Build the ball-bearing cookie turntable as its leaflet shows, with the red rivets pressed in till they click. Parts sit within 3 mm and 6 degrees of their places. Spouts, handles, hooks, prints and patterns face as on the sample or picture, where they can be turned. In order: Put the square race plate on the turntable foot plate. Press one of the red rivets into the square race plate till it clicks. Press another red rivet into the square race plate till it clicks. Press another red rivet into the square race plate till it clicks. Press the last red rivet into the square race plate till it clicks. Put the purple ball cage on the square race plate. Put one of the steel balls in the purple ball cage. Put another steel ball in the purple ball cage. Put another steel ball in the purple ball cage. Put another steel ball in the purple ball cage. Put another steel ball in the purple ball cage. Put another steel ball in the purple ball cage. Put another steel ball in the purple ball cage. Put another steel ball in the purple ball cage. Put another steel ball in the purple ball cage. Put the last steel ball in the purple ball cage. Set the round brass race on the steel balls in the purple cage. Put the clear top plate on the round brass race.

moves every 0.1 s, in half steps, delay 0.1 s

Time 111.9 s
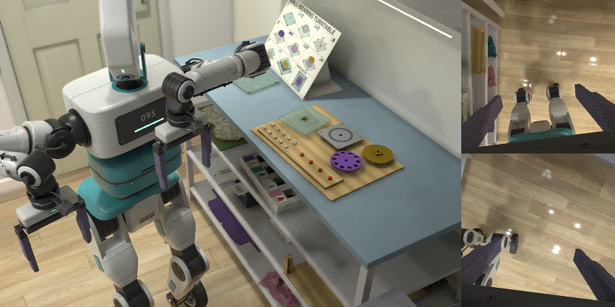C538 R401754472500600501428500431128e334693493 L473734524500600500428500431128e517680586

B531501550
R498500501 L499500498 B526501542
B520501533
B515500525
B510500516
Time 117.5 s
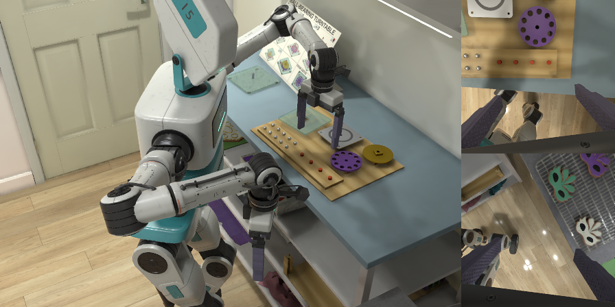C538 R514754472500600500481500402128e442694450 L564755596500600500570500429128e541690669

L531528557500462500500e485512539
L531530557500462500500e486510534
L531528557502462499500
L531528557502462499500
L531528557500462500500
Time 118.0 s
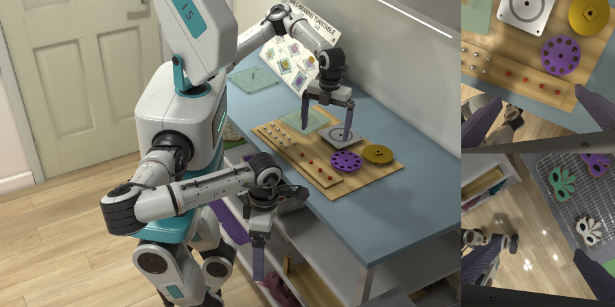C538 R514754472500600500481500402128e442694450 L573763612500600500591500459128e537694679

L531528557500462500500
L531530557500462500500
L531530557500462500500
L528530556500462500500
L531528557502462499500
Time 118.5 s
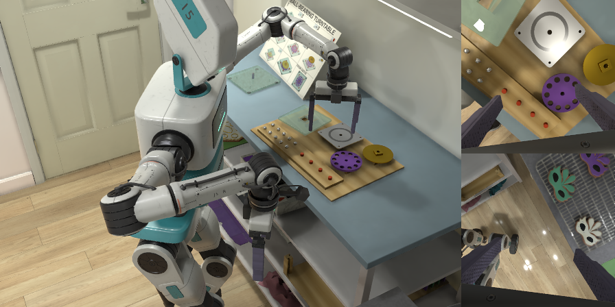C538 R514754472500600500481500402128e442694450 L581771627500600499600500494128e534700687

L531528557502462499500e491508515
L531528557502462499500
L530528555500462500500
L529528554500462500500
L525526549500462500500
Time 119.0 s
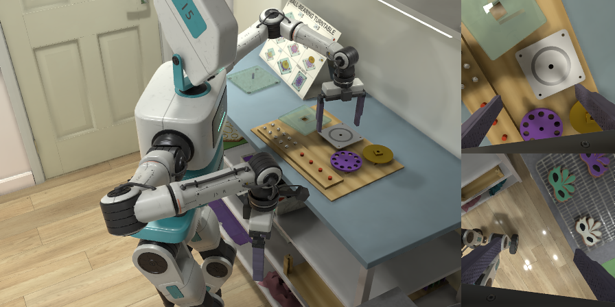C538 R514754472500600500481500402128e442694450 L590779642500600500595500530128e532703691

L522526538502466499500
L518528529502478499500
L513528523500490500500
L507520515
hold
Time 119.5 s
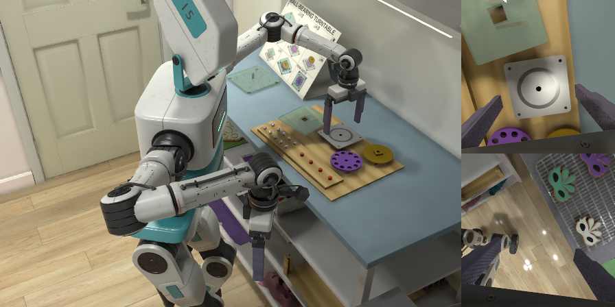C538 R514754472500600500481500402128e442694450 L595786651499600500586501550128e532707692

hold
hold
hold
L499510498
L498522497
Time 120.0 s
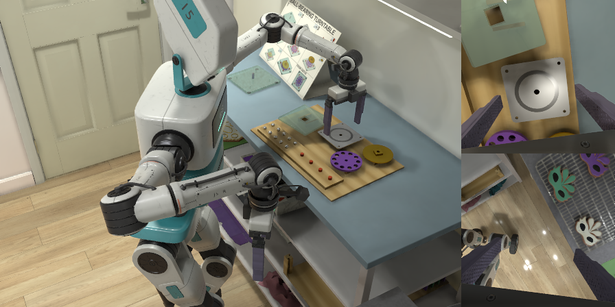C538 R514754472500600500481500402128e442694450 L595787651500600500587500550128e533707692

L496526495502498499500
L499524496
L500520497
L500516500
L500510500
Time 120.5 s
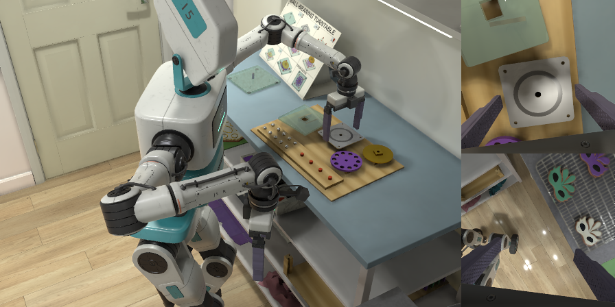C538 R514754472500600500481500402128e442694450 L594793651500600500586499551128e533709691

L500506500
hold
hold
L500500500500500500481
hold
hold
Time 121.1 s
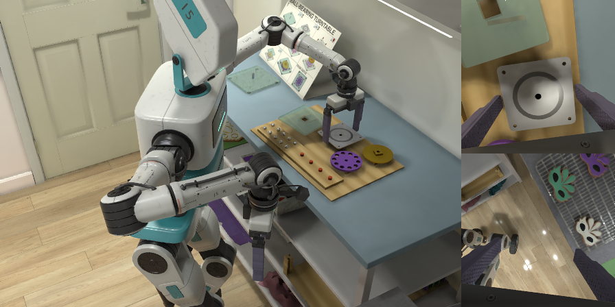C538 R514754472500600500481500402128e442694450 L594794651500600500586499551128e533709691

hold
hold
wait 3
L500482500
L497464502e492482503
L488442514e479478516
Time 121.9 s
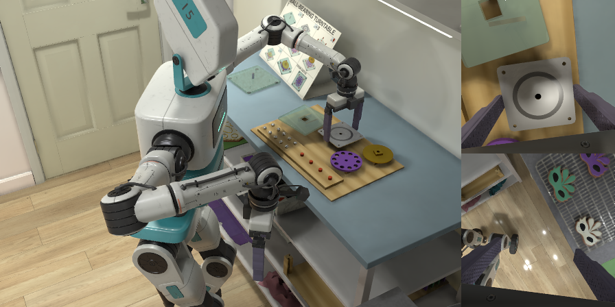C538 R514754472500600500481500402128e442694450 L594790651500600500586499551121e533708692

L473432531e463480531
L455450553
L437478572
L431496581498498501500
L430500582
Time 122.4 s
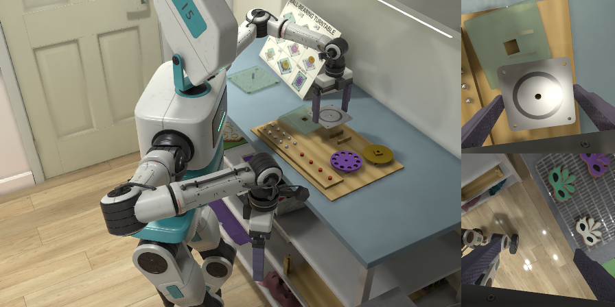C538 R514754472500600500481500402128e442694450 L581780666501600500586499551121e516709705

L428500581
L430500579
L432500583
L432500585501498502500
L435500586
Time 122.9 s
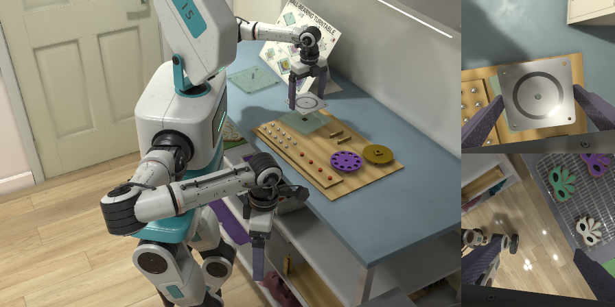C538 R514754472500600500481500402128e442694450 L563780689501600499585499552121e492723716

L436500587e431558505
L437500589e433548501
L440500589501498502500e436528499
L443500592e436504499
L445500593e443488498
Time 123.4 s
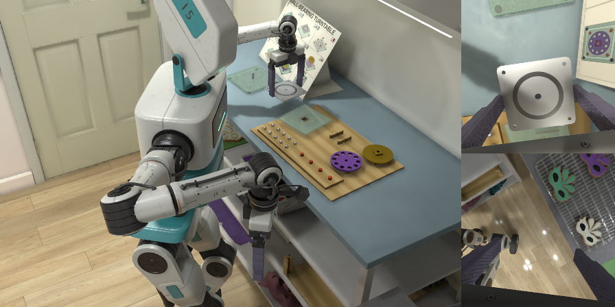C538 R514754472500600500481500402128e442694450 L546780713501600499585500553121e473733717

L445500593e448482498
L447498594e452472497
L449498595503498500500e459472496
L451498594
L451500596
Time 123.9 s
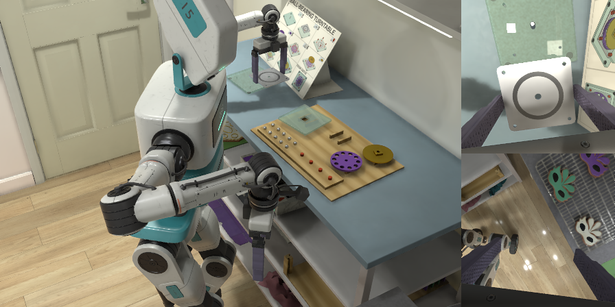C538 R514754472500600500481500402128e442694450 L532780739501600500584500554121e461727716

L451502596
L451510591501498502500e496502498
L458520580
L473532554
L487536525
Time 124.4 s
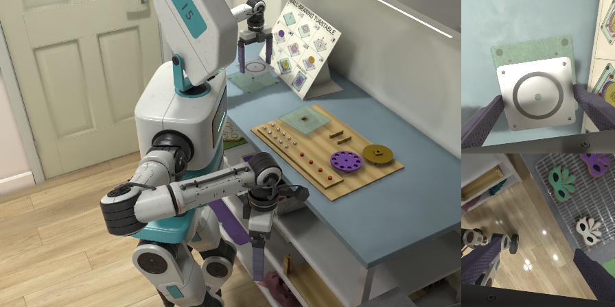C538 R514754472500600500481500402128e442694450 L520785761500600499584500554121e461727716

L496524508
hold
hold
hold
L499506496499498498500
L499514493
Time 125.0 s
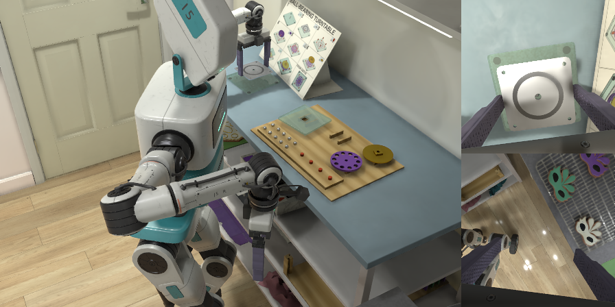C538 R514754472500600500481500402128e442694450 L520788762500600500584500555121e460727716

L499516496
L500516497
L500520500
L502524499
L502522499
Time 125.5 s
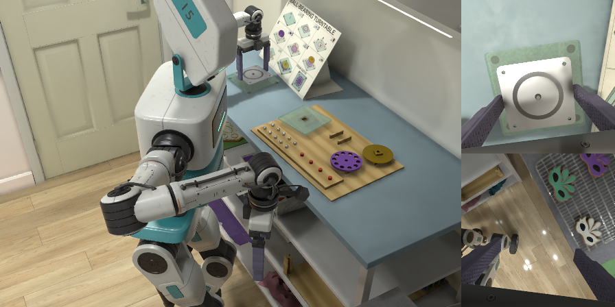C538 R514754472500600500481500402128e442694450 L520794761501600500584500555121e460728716

L502518499e503510500
L502510499
hold
hold
L500500500500500500510
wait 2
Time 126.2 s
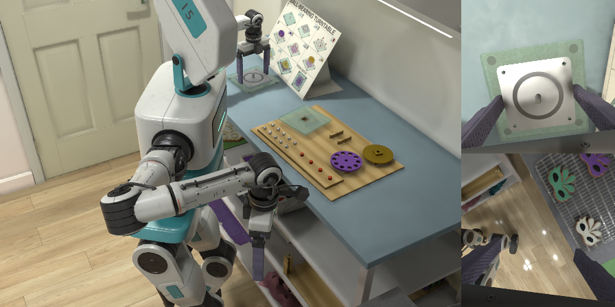C538 R514754472500600500481500402128e442694450 L520796761500600500584500555121e460729716

hold
hold
hold
L500496500
L500478500
L501458494
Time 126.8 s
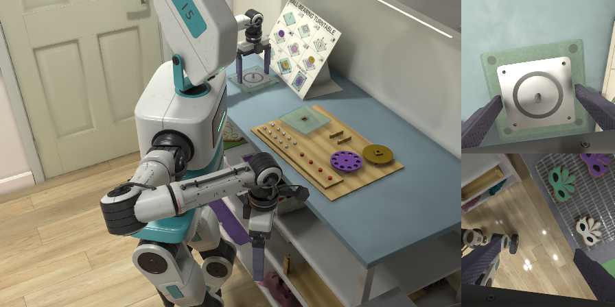C538 R514754472500600500481500402128e442694450 L520795761501600500584500555128e460729716

L508446468
L516446439500500500460e485500497
L524466416500500500460e484508495
L527488401498500501460e486508495
L529500394e493504498
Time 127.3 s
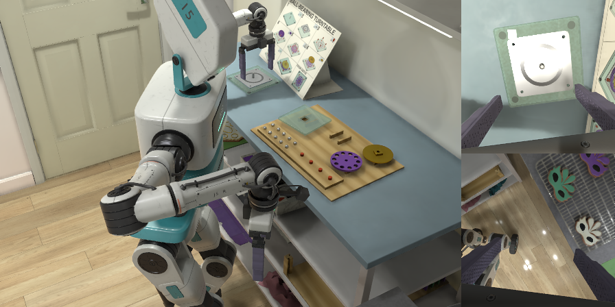C538 R514754472500600500481500402128e442693450 L524784744500600501584499555122e456729715

L531500393497500500460e497502500
L531500393497500500460e503504500
L531500393497500500460e512504503
L531502393497500500465e522500506
L530502391e529496508
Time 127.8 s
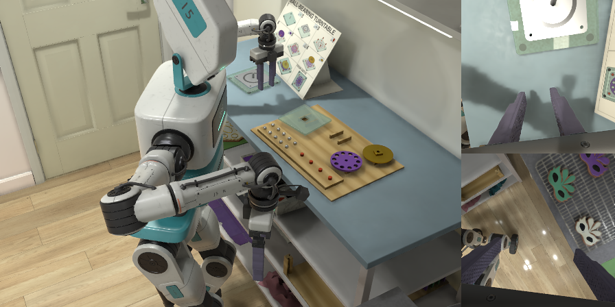C538 R514754472500600500481500402128e442694450 L532784715500600500583500555026e458729715

L531500393e540492509
L529500394e550494509
L529500394
L531498393
L531500393
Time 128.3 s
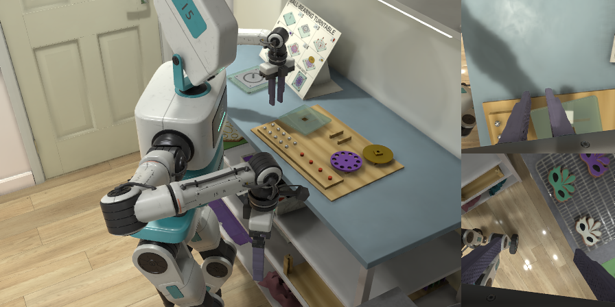C538 R514754472500600500481500402128e442694450 L540784686500600500584500555026e473726717

L529500394
L531500396
L531500396
L529500394
L529498394
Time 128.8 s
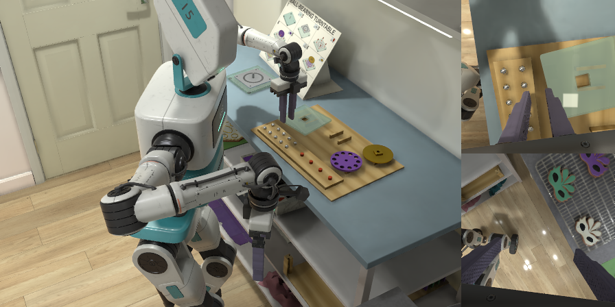C538 R514754472500600500481500402128e442694450 L548784657500600500584500555026e499720714

L531498396e607476452
L531500396e602472446
L530502398
L527506404
L521516429499500498500
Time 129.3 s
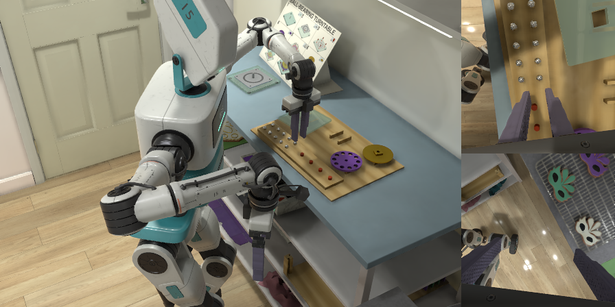C538 R514754472500600500481500402128e442694450 L555784629500600500583500555026e527715698

L511524459
L505516484
hold
hold
L500500500
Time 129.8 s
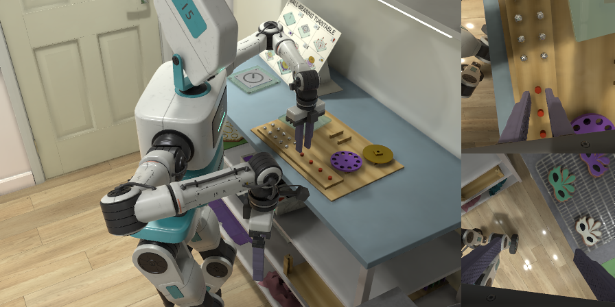C538 R514754472500600500481500402128e442694450 L557788623501600500583500555026e532715694

hold
L500506500
L500514503
L498518504
L497518502
L498518501
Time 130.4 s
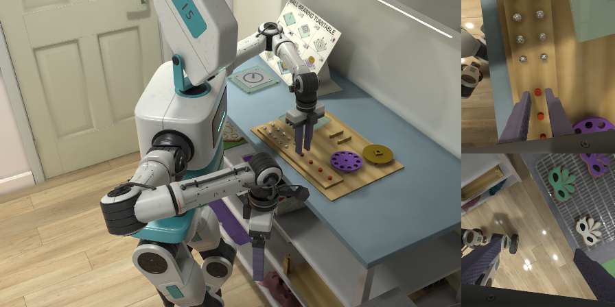C538 R514754472500600500481500402128e442694450 L557791624501600500583500555026e531717694

L501518502
L500516500
L500510500
L500504500
hold
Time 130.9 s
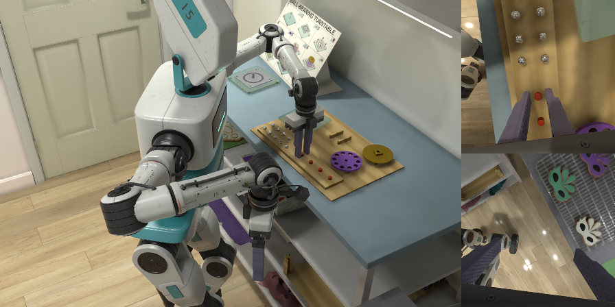C538 R514754472500600500481500402128e442694450 L557794624501600500583500555026e532718694

L500500500501500502474
hold
hold
hold
hold
hold
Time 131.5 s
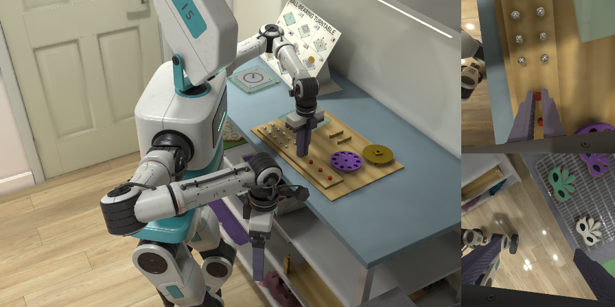C538 R514754472500600500481500402128e442694450 L557794624500600500583500555011e532718694

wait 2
L500488500
L500472503
L495452514
L489442529
L476456561
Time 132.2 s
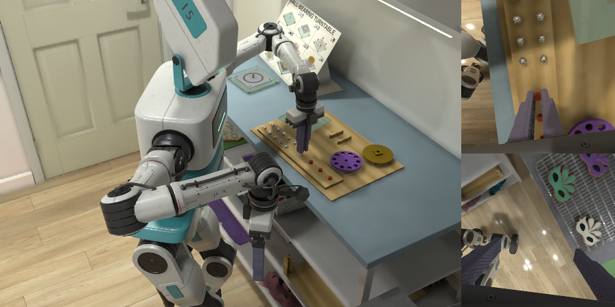C538 R514754472500600500481500402128e442694450 L556787626500600500583500555011e529715697

L467478591
L464494607
L464500607
L464502607
L464502607
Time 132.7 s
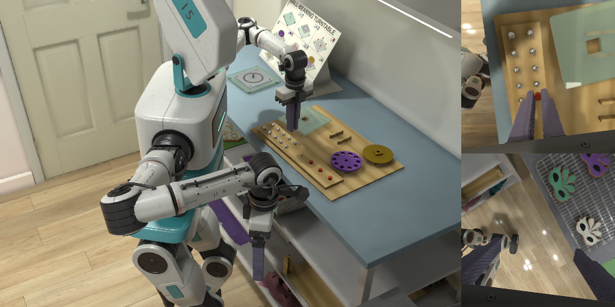C538 R514754472500600500481500402128e442694450 L547782651500600499584500555011e500720714

L462500608
L461500606e389526513
L462500605e395530505
L465500605e406530497
L465502608
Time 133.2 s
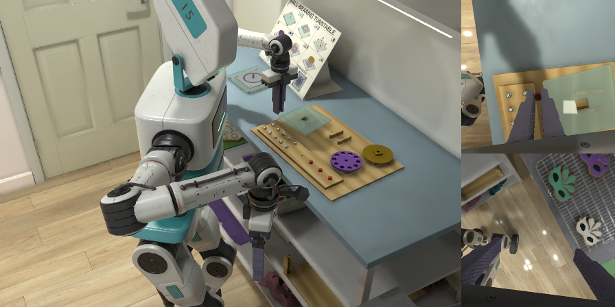C538 R514754472500600500481500402128e442694450 L538782680500600499583500555011e470727717

L462502608
L464500607e432498487
L464500607e442490487
L464500607e450480488
L464500607e461474489
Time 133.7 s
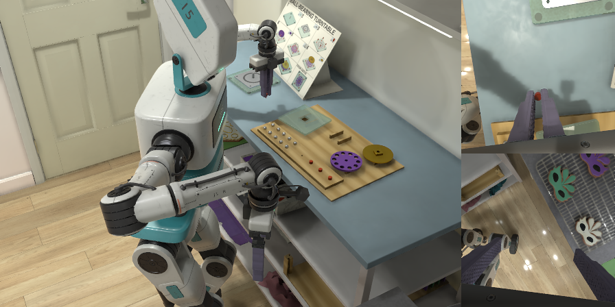C538 R514754472500600500481500402128e442694450 L528783710500600499583500555011e452727714

L464500607e473484491
L464502607e485496494
L465514602e489500496
L470526592e496504498
L480536559
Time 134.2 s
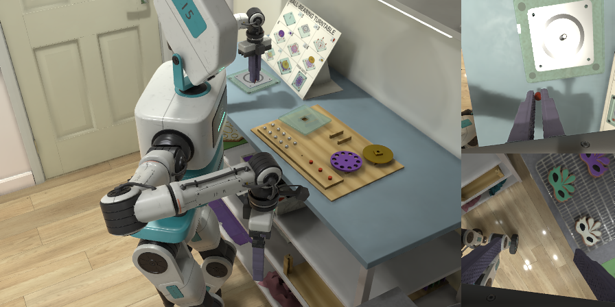C538 R514754472500600500481500402128e442694450 L518785738500600499583501555011e448725712

L492540526
L499528508
hold
hold
hold
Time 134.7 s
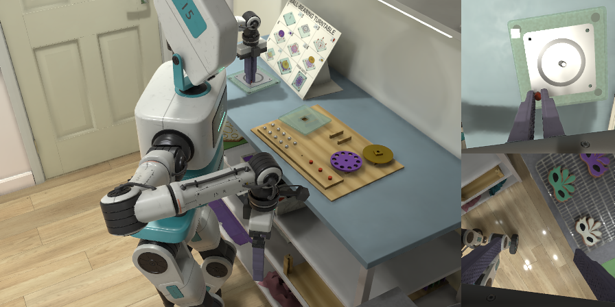C538 R514754472500600500481500402128e442694450 L516791744500600500583500555011e448726712

L500506497
L500514497
L499518498
L500518500
L500518500
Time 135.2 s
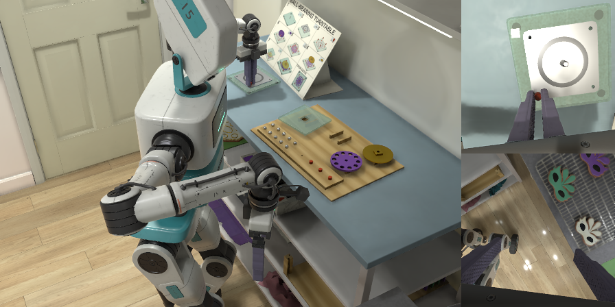C538 R514754472500600500481500402128e442694450 L516794744500600500583500555011e448726712

L502518499
L500522500
L500528500
L500528500
hold
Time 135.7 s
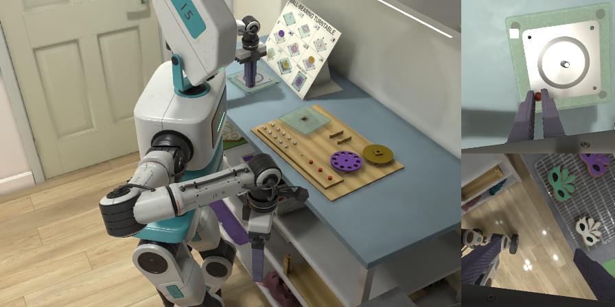C538 R513754471500600500481500402128e442694450 L516796744500600501583499555012e448726712

L500524500
hold
L500522500
L500512500
L500502500497502500515e500506500
L500500500e500506500
L502500499500500500500e500502500
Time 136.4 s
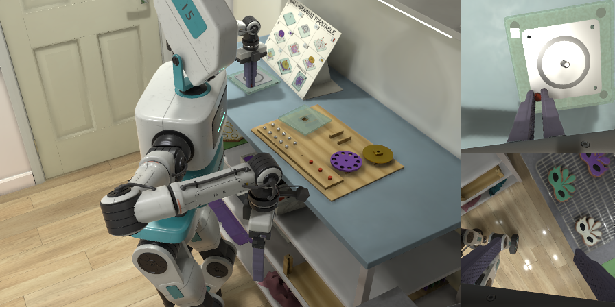C538 R514754472500600500481500402128e442694450 L516796744500600500584500554011e448727712

hold
L500496500
L500480500
L501460494
L511448471
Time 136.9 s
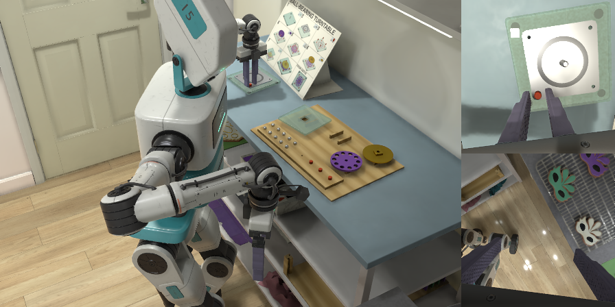C538 R514754472500600500481500402128e442694450 L516791743500600500584500554026e448725712

L522448443e500498500
L530468418e507504502
L535488408e511502504
L537500401e518500507
L536500399e525500509
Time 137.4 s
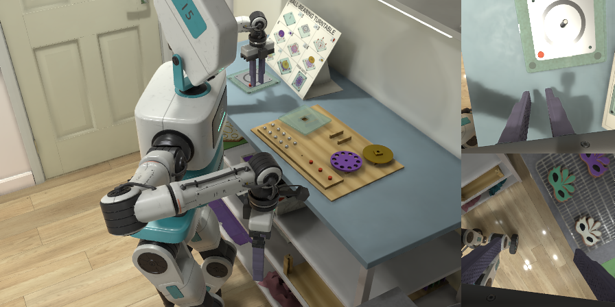C538 R514754472500600500481500402128e442694450 L524784722500600501584500555026e450725713

L536500399e529500511
L537500401e538498513
L539500399e549494515
L539500399e559498515
L539500399
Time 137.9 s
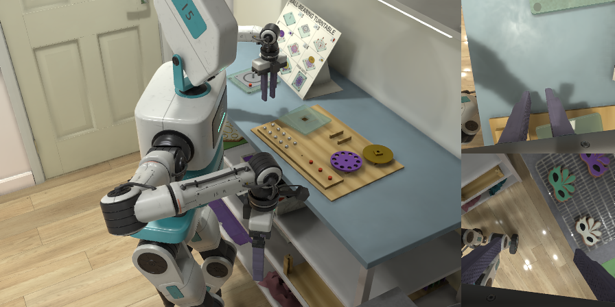C538 R514754472500600500481500402128e442694450 L534784694500600501584500554026e463724716

L537500401
L536500399
L536500399
L537500401
L537498401
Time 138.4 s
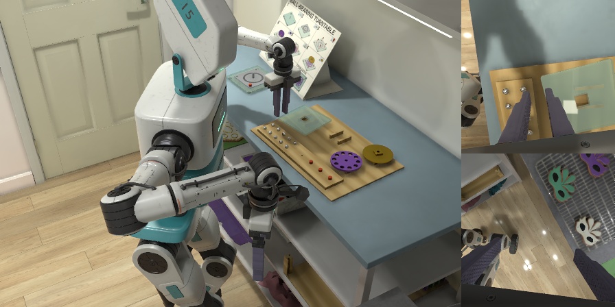C538 R514754472500600500481500402128e442694450 L543784667500600501584500554026e488721717

L539498399
L539500399
L536500399
L537500401e600488446
L537500401e595486439
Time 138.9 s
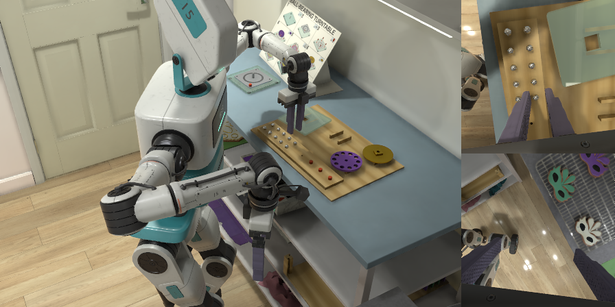C538 R514754472500600500481500402128e442694450 L553784639499600500584500555026e519719705

L537498401e589488432
L535502402
L533506409
L524516433
L513522462
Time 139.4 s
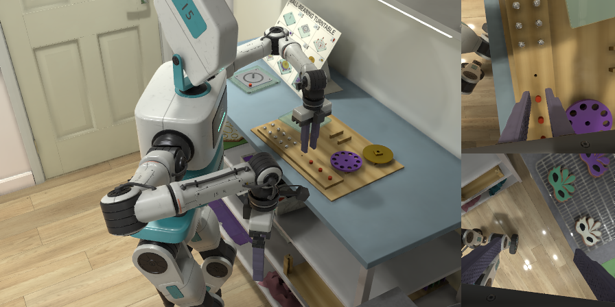C538 R514754472500600500481500402128e442694450 L562785615499600501584500555026e539718686

L506518485
hold
L500500500499500498500
hold
L501502502
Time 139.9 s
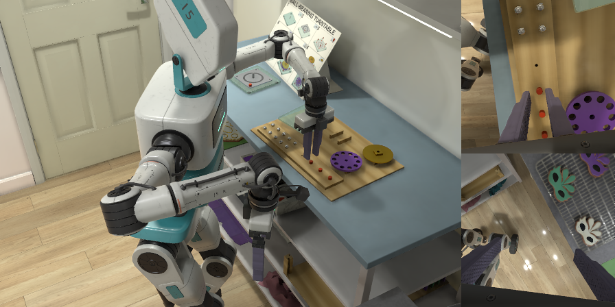C538 R514754472500600500481500402128e442694450 L563787613500600500584500555026e540719684

L501510502
L501518502
L503520500500498500500
L503520500
L501518502
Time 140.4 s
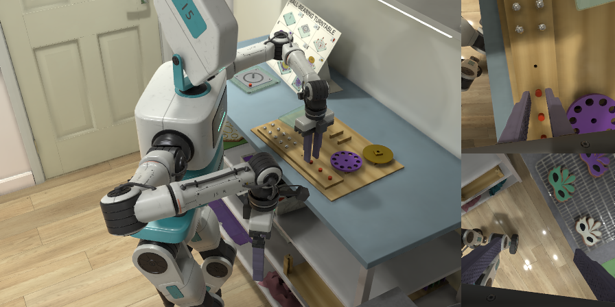C538 R514754472500600500481500402128e442694450 L563792613500600500583500555026e540721685

L501516502
L500512500
L500508500
hold
L500500500
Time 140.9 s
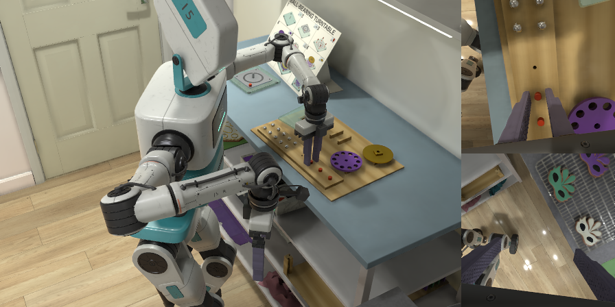C538 R514754472500600500481500402128e442694450 L563794613500600500583500555026e540722685

L500498500500500500474
hold
L500500500
hold
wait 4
L500488500
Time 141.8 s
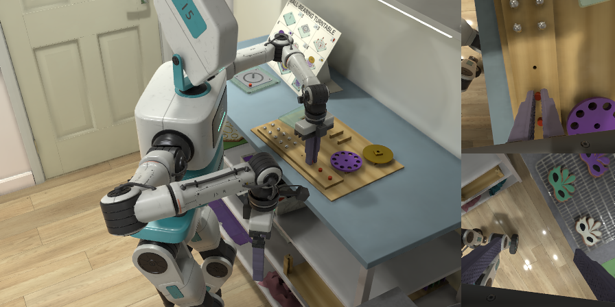C538 R514754472500600500481500402128e442694450 L563794613500600500583500555011e540722685

L498472501
L497454510
L494444528
L485456559
L476478590
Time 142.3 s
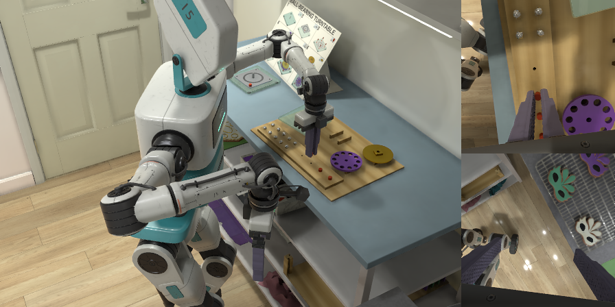C538 R514754472500600500481500402128e442694450 L562784617501600500583500555011e535718691

L474494604
L474498606
L472500605
L472502605
L474502606
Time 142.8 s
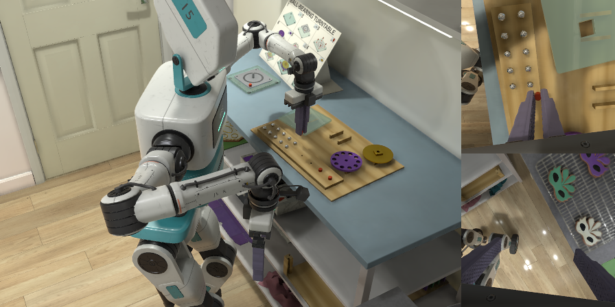C538 R514754472500600500481500402128e442694450 L555782645501600499583500555011e510720710

L474502606500500500500
L472502608
L472502608
Re500500500 L474500606e415510510
L475500605e421514506
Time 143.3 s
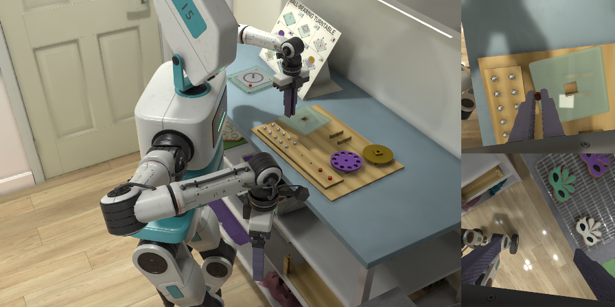C538 R514754472500600500481500402128e442694450 L548783675501600499583500555011e483722717

L475502605
L472502608
L472500605
L472500605e455506494
L474500606e468508494
